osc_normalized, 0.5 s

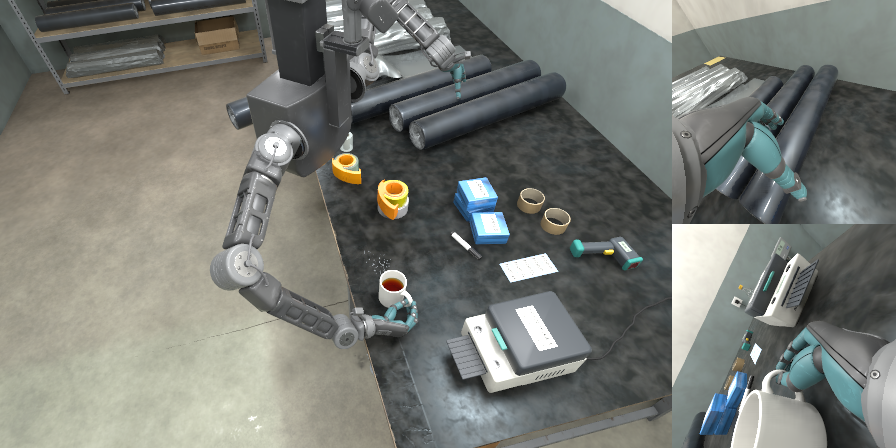R 490 -271 823, 7 100 -6, 95 -9 -30, 3, tips 14 38 124, 20 55 125, 3 58 125, -13 54 121. L 309 525 1048, 33 5 -94, 22 -98 2, 96, tips 15 12 123, 21 -106 124, 4 -106 125, -13 -107 122. Base. Camera 688 -899 1914, -38 54 -75, 85 52 -5

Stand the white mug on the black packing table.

[0.003, -0.002, -0.042, 0.000, 0.000, 0.000, 1.00, 0.000, 0.000, 0.000, 0.000, 0.000, 0.000, 0.000, 0.000, 0.000, 0.000, 0.000, 0.000, 0.000, 0.000, 0.000, 0.000, 0.000, 0.000, -1.00, 0.000, 0.000, 0.000, 0.000, 0.000, 0.000, 0.000, 0.000, 0.000, 0.000, 0.000, 0.000, 0.000, 0.000, 0.000]
